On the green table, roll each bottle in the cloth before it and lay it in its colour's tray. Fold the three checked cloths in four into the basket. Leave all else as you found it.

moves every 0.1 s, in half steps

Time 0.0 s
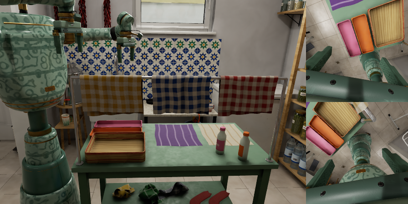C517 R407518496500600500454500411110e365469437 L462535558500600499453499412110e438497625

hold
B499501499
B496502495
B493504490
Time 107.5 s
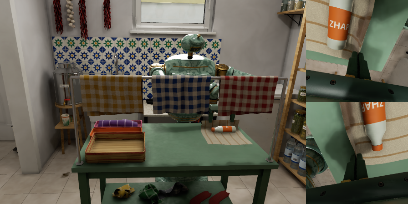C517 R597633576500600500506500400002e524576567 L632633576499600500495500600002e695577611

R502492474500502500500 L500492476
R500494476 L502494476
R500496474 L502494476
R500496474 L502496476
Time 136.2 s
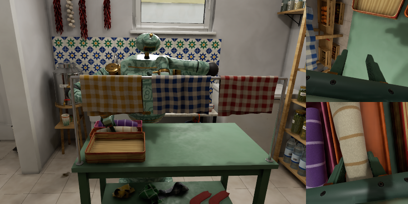C517 R446641550536591519512516402047e370588585 L516581530503582443496557582043e586546568

hold
R500500502
R500502502500500502510
R500502502500500502503
R502500500500500500500
R500498500
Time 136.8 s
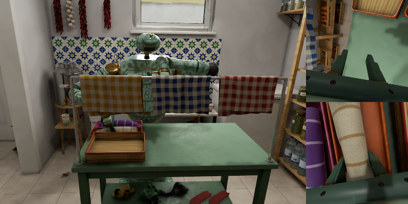C517 R447642550536591519512516402050e370588585 L516581530503582443496557582043e586546568

R500498500500500500504
hold
R500500502500500500504
hold
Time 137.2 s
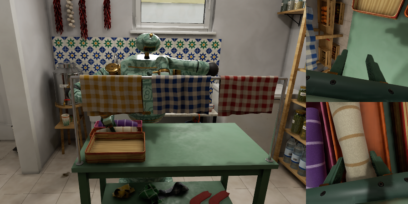C517 R447641550536591519512516402058e370588585 L516581530503582443496557582043e586546568

R500496500
R498488498
R492478497
R486464495
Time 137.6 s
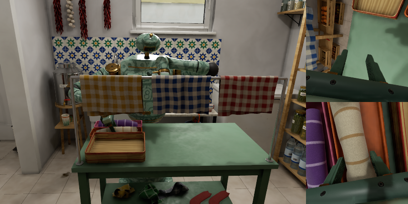C517 R446639549536591519512516402058e370587585 L516581530503582443496557582043e586546568

R484452493500500500503
R483446491
R483446491
R485454491
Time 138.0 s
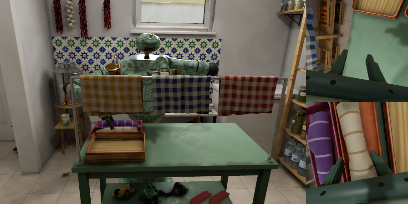C517 R442628547536591519512516402061e367581585 L516581530503582443496557582043e586546568

R488464493
R494480498
R498494500
hold
hold
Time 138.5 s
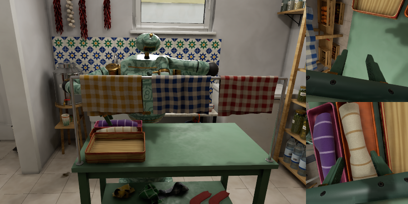C517 R440623546536591519512516402061e367579585 L516581530503582443496557582043e586546568

R499488492490502501497 L492490495496500500500
R497474484482504505500 L483482489492500499500
R496464480479504506500 L475476486492500499500
R494460477477502506500 L473474484492500499500
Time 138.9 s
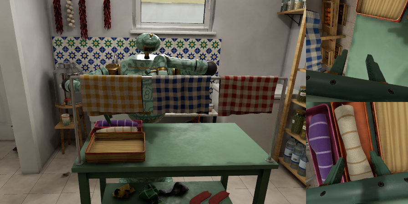C517 R440618543533594508509506401058e366577586 L513577527503580440497561580043e583544567

R494456475477502506500 L471470482492500499500
R496452474480504504497 L467468481490500499500
R494448471480504504500 L465466481490500501500
R492448471477502506500 L465464479490500501500
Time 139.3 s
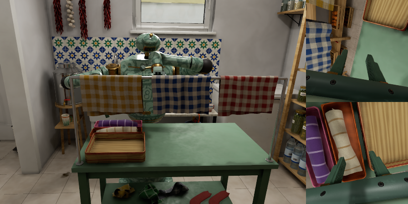C517 R438608537529595492507489401055e366572585 L506571523503575434497566575043e576541565

R494446469477502506500 L466464477492500499500
R494442467479504506500 L466466477492500499500
R495440465479504506500 L466466475490500499500
R495442465477504506497 L468464475490500499500
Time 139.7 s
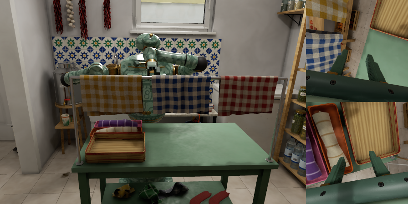C517 R437597531525594478506475403055e367567583 L499564518504572431497570572043e567537563

R495442465478502504500 L472466478490500499500
R497440466478502504500 L474470476490500501500
R497442466477504506500 L476472474492500501500e470504494
R497444464479504506500 L478472472494500500500e470506494
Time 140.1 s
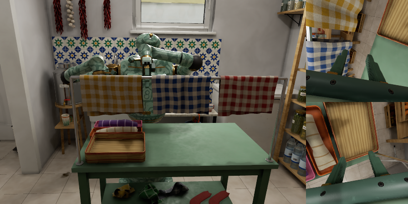C517 R436583522520589459505458409052e368563580 L492556512504567426496575567043e560536562

R499444460480504504500 L478472470494500500500
R499444458480504504497 L478472468494500500500
R499442454480504504500 L481472464492502499500
R500436450480504502500 L481470462492502499500
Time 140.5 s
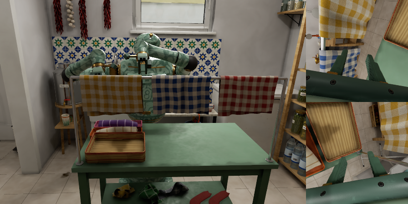C517 R435570513515583446504445417049e372559576 L487550504504563423497577563043e553537562

R500434446480504502500 L481470462494500502500
R500434442480504504500 L481470462494500502500
R500436442480504504500 L481472462492500499500
R500438444480504502497 L483472463492500499500
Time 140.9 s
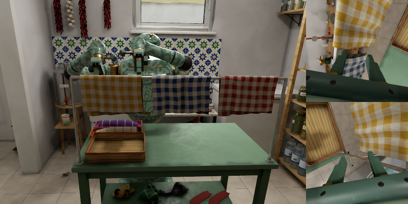C517 R436556500511574434503433425049e379555570 L483544496505560420497580560043e545536562

R500440446478504502500 L484474467492500499500
R500444448478504504500 L486476469492500501500
R500448452480504504500 L488478471494502502500
R501454458480504502500 L490480475494502500500
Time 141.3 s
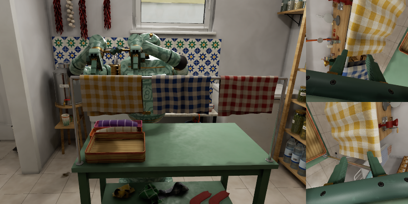C517 R435543488508564423503423436046e385553566 L480539488504557418497582557043e538536563

R501460466478504502500 L490484479492500499500
R498470474480504504500 L491486485492500499500
R499482486488502503500 L496492494
hold
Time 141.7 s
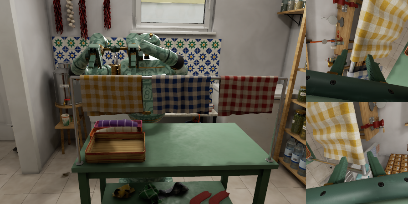C517 R435537482504554416503416446046e388553564 L478537484504553415498585553043e534535564

hold
L500498502
hold
hold
R500504494 L500502494
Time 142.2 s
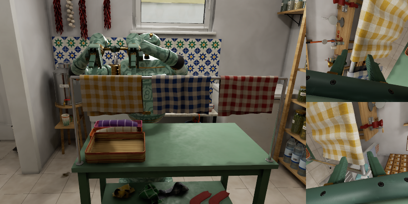C517 R435537482504553415503415447046e388553564 L478537484504553415498585553043e534535564

R501508486 L501508486
R502512480 L500512480
R502514476 L500514476
R500514476 L500514476
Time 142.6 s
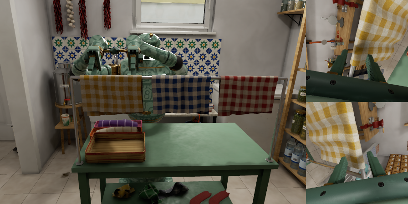C517 R436539478504553416503415447046e390554563 L478539480504553415498585553043e532537564

R500514476 L502514476
R500512478 L500514478
R502510480 L502510480
R501508486 L501506486
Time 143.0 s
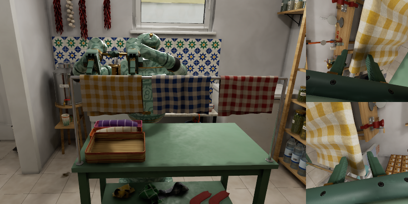C517 R435542473504553416503415447046e392556561 L478542475505553415498585553043e529538564

R501504492 L501504490
R500502496 L500502496
hold
hold
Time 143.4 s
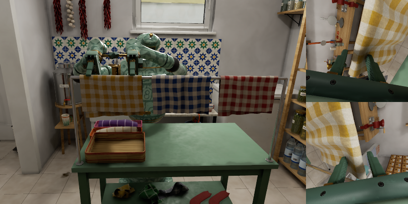C517 R436543471504553415503415447046e393556561 L478543473504553415498585553043e528539564

R500498502500500500497 L500498502500500500497
hold
R500498502498500500497 L500498502500500500497
hold
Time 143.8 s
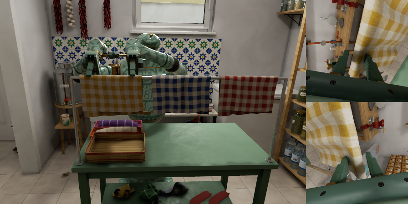C517 R436543471505553415503415447040e392556561 L478543473504553415498585553037e527539564

R500498502500500500497 L502498502500500500497
hold
R500498502500500500497 L500500500500500500497
hold
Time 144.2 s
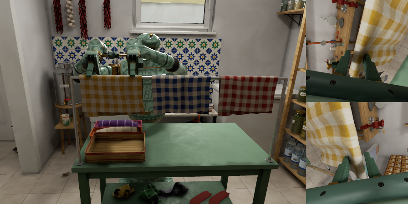C517 R436543471505553415503415447034e392556561 L478543473504553415498585553031e527539564

R500498502500500500497 L500498502500500500497
hold
R502498502500500500497 L500498502500500500497
hold
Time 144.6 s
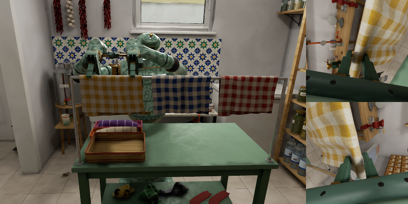C517 R436543471505553415503415447028e392556561 L478543473504553415498585553025e527539564

R500500500500500500497 L500498502500500500497
hold
R500498502500500500497 L502498502500500500497
hold
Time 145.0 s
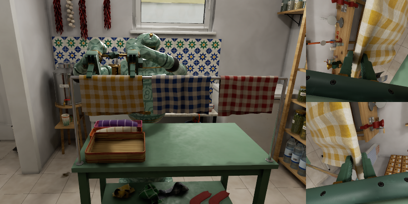C517 R435543471505553415503415447022e392556561 L478543473504553416498585553019e527539564

R500498502500500500497 L500500500500500502497
hold
R502500502500500500497 L500498500498500500497
hold
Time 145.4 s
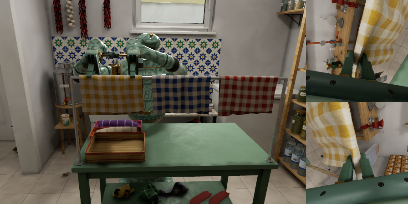C517 R436542471505553415503415447017e393556561 L478543473504553415497585553016e528539564

R500502502500500500497
hold
hold
hold
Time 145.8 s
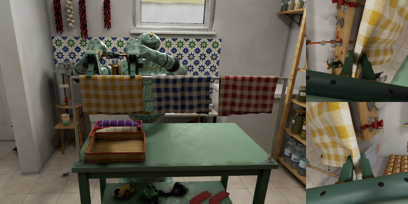C517 R436542471505552415503415448016e392556561 L478543473504553415497585553016e528539564

hold
hold
hold
hold
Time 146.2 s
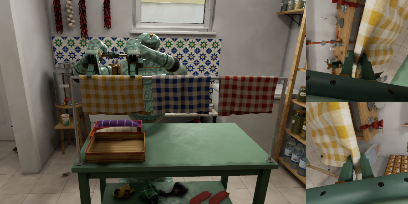C517 R436542471505552415503415448016e392556561 L478543473504553415497585553016e528539564

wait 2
R500500506 L500496504
R499498508 L500494506
R499496512 L499492510500500500500
R499494514 L499490512
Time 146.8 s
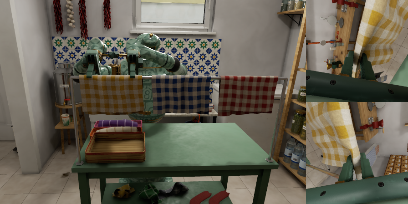C517 R435542471504553415503415448016e392556561 L478543474504553415497585553016e528539564

R501494514 L499490514
R501494514 L499490514
R499494514 L499492512
R499494514 L499492510
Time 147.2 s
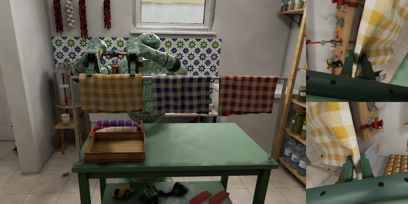C517 R435541473505552415503415448016e391555562 L478542475504553415497585553016e529538564

R499494514 L499492512
R501494512 L499492512
R501496510 L499492510
R501496510 L501494508
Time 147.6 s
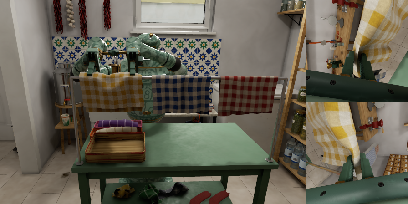C517 R435540474504552415503415448016e391555562 L478541477504553415497585553015e530538564

R499496510 L502496506500500500497
R500498506502500500497 L500498506
R500496506 L500496506500500500497
R499494508 L502494506
